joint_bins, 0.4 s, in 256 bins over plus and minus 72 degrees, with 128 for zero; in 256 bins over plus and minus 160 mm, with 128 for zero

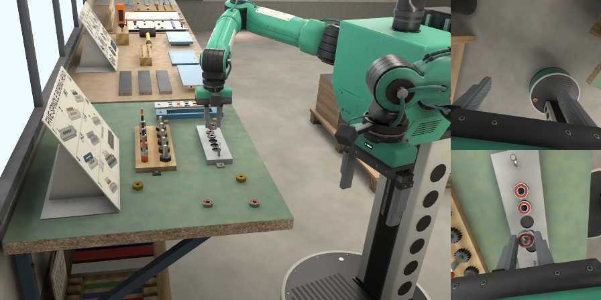R joints 105 65 -113 122 -90 79 -20, 474 -313 87, 0 0 -100, -97 24 0, 27. L joints -26 119 29 107 115 -83 29, 508 430 258, 0 0 -100, 0 -100 0, 110. Torso joints 619. Base. Camera 1015 910 675, -39 -80 -46, -91 42 4

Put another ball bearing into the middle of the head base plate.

124 130 126 129 123 125 128 3 128 128 128 128 128 128 128 255 128 128 128 128
